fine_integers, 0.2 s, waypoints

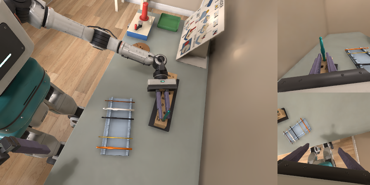R 280 -221 254, 4 9 -99, -52 -85 -10, 128. L 646 73 84, 25 -94 -24, -97 -26 0, 21. Base. Camera 542 -174 678, -4 49 -87, 98 20 7
28020,-22086,25434,-29290,8172,-202,12800,64611,7301,8357,15968,-12317,12534,2062,0,0,0

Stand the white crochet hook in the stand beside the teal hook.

28023,-22082,25429,-29292,8173,-205,12800,63871,9458,9165,15962,-12409,12503,2062,-9,4,-3
